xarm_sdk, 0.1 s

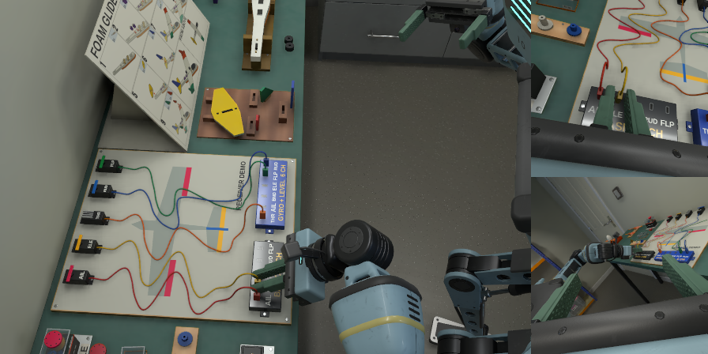R 382 -166 259, 38 92 -9, 84 -38 -39, 110. L 573 282 37, 74 18 -65, 24 -97 0, 15. Camera 456 672 914, 16 -56 -81, -96 -29 1
right.set_servo_cartesian([382.2, -166.0, 259.3, -103.2, -66.7, -10.2])
right.set_gripper_position(850)
left.set_servo_cartesian([572.9, 282.2, 36.6, -179.6, -49.3, 13.4])
left.set_gripper_position(112)

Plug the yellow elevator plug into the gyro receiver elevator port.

right.set_servo_cartesian([382.2, -166.0, 259.2, -103.1, -66.7, -10.2])
left.set_servo_cartesian([572.9, 282.0, 36.7, -180.4, -49.3, 14.0])
left.set_gripper_position(0)
